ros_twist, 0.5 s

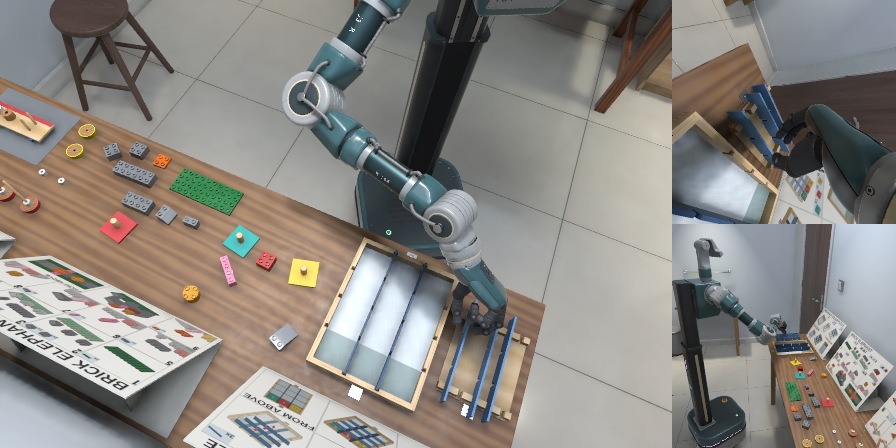R 614 -118 81, 51 -25 -82, 45 89 1, 21, tips 15 29 124, 24 65 125, 6 65 125, -10 40 66, -22 39 59. Base. Camera 816 -410 901, -46 7 -89, 9 100 3

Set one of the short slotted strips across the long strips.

twist: {linear: {x: 0.007, y: 0.014, z: 0.000}, angular: {x: 0.00, y: 0.00, z: 0.01}}
gripper: {position: 0.021}
thumb: {thumb_x: 0.000, thumb_y: 0.000, thumb_z: 0.000}
index: {index_x: 0.000, index_y: 0.000, index_z: 0.000}
middle: {middle_x: 0.000, middle_y: 0.000, middle_z: 0.000}
ring: {ring_x: 0.000, ring_y: 0.000, ring_z: 0.000}
little: {little_x: 0.000, little_y: 0.000, little_z: 0.000}
cmd_vel: {linear: {x: 0.000, y: 0.000}, angular: {z: 0.000}}
